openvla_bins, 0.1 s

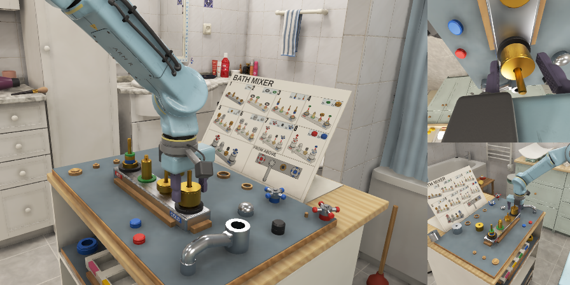R -68 100 643, -4 95 30, 71 -19 68, 58. Base. Camera 1179, 4 -95 -30

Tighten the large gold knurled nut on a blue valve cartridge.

132 129 126 130 90 117 206 128 128 128
